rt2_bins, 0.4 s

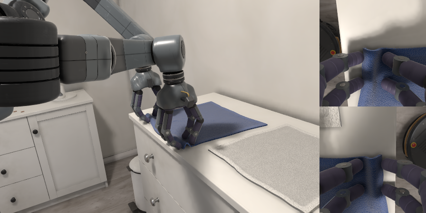R 467 342 969, 3 2 -100, -73 -68 -4, 26, tips 22 -23 176, 22 22 176, -22 23 176, -22 -24 176. L 298 526 969, 3 3 -100, 73 68 4, 26, tips 22 23 176, 22 -23 176, -22 -23 176, -22 23 176. Camera 673 -338 1313, -34 88 -31, 94 33 -10

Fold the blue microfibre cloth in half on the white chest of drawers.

0 128 128 128 128 128 128 236 128 133 128 128 123 128 128 123 128 128 132 128 128 128 128 128 128 128 235 128 123 128 128 133 128 128 133 128 128 124 128
